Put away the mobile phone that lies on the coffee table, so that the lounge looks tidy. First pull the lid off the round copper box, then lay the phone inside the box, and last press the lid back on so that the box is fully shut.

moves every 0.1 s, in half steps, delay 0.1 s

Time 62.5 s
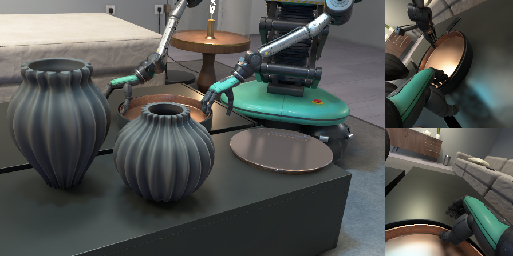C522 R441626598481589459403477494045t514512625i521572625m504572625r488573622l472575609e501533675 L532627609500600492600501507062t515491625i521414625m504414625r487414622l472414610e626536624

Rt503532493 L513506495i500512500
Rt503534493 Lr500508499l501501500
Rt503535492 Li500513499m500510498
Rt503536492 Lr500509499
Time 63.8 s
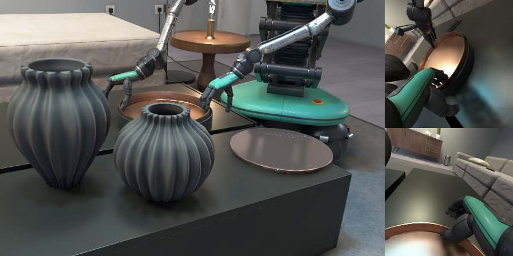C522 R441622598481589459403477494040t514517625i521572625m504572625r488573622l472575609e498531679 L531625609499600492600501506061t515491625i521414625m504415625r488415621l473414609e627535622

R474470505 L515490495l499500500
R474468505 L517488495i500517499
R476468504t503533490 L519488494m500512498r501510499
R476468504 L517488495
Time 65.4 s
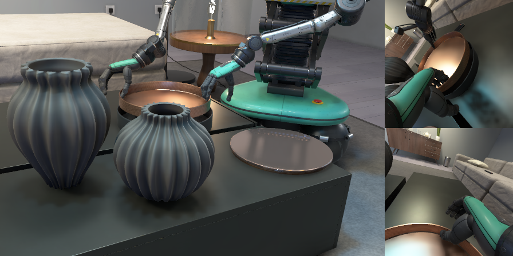C522 R441612598481589459403477494042t514515625i521572625m504572625r488573622l472575609e491525685 L531615609499600492600501507060t515491625i521416625m504416625r488416621l473413609e633535618

R497490517 L536508510
R504490522 L543508514m500510497
R513490524 L552510519
R515492528 L555510522r500507499
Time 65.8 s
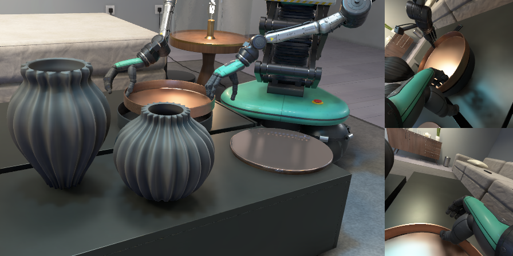C522 R446611601481589459403477494043t514515625i521572625m504572625r488573622l472575609e491524688 L535614612499600492600502507059t515491625i521416625m504416625r487416622l472413609e637536618

R518492529 L557512524
R518494529 L557512524
R517492527 L557512524
R517494525t502534491 L555512524m500510498e551506499
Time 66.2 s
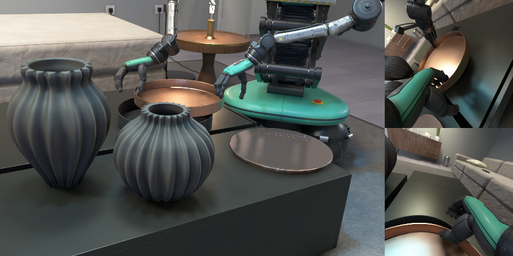C522 R454611606481589459403477494043t514515625i521572625m504572625r488573622l472575609e490522693 L544614617499600492600502507059t515491625i521416625m504416625r487416622l472413609e647539618

R515494526 L555512524r500507499e549504499
R513498524 L551514521m499509499
R505500517t503534491 L544518516
R498504513 L537522512
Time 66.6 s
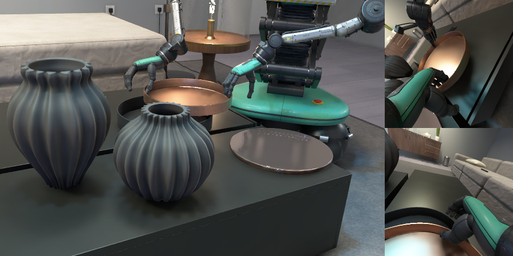C522 R461612611481589459403477494042t514515625i521572625m504572625r488573622l472575609e489521696 L551615622499600492600502507060t515491625i521416625m504416625r487416621l472413609e654540619

R489506508 L530524507
R485508507 L525524505499498496500m500509498r501506500
R480508504 L521524502
R478506502 L518524501
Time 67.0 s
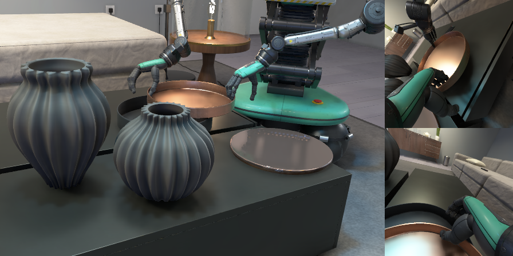C522 R464614613482589459403477494042t514515625i521572625m504572625r488573622l472575609e491522697 L553617624499600492600501507060t515491625i521416625m503416625r488415622l472413609e657541621

R478502500 L516520499i499517498m501509499
R478500500 L516516499r500507499
hold
Li500517498
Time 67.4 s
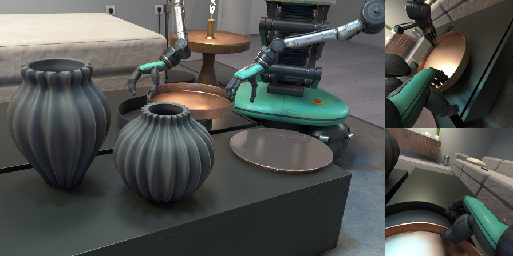C522 R464616613482589459403477494042t514516625i521572625m504572625r488573622l472575609e492524697 L553619624499600492600501507060t515491625i521416625m504416625r488415622l472413609e656542621

Lm500509498
L518512499l501500500
Rt502529493i500505500m500505500r500504500l500504500 Lt500504500i500512499m500505499r500502500l501498500
R480494502t502523495i500510500m500510500r500510500l501507500 L516512499t500510500i500506501m500498500r500496500l501494499
R482494501t502516497i500514500m500515500r500515500l500514500 L512510498t500515500i500499502m500490500r500491500l500490496
R488498500t502508499i500516500m500516500r500517500l500515498 L508510499t500516499i500493502m500486500r500483500l499487494
R494500501t501498502i500517500m500517500r500516500l500514496e491490498 L504508499t500512498i500493501m500485500r501486500
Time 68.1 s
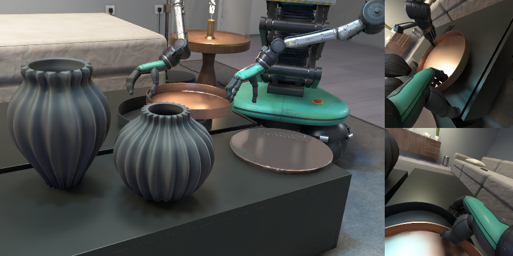C522 R463615613481589459403477495050t514517624i521582625m504582625r488583622l473585609e492524697 L554619623499600492600501507077t515501625i521409626m504409625r487408621l473407608e657542622

R500502502500500502500t501489503i500514500m500517500r500516500l501509496 L498506498i500497500m500487500r501490500
R504500501t501483501i500509500m500513500r500510500 L496502499i500500499m500494500r500496500l499497498
R508494501t500481498i500507499r500507499l499507496 L496494499i500499499m500499500
R506484501t500483497l499505497 L496484499i500497499m500501500
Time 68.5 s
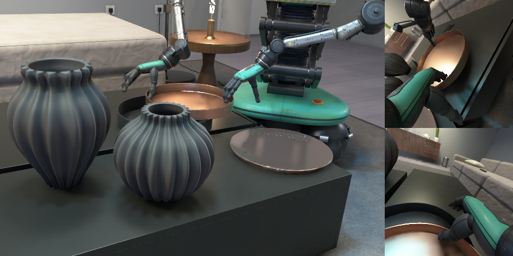C522 R463615613479589459403475495082t516506627i521602625m504604625r488603622l473599605e491523696 L553619623501600492600500507096t515512623i521400626m504392625r488393622l472397603e656542622

R504476499t499488497r500502500 L496476499i500494498m500501500
R502468500 L496470501i500493498
R500460500 L498460500
R500456498 L498456500
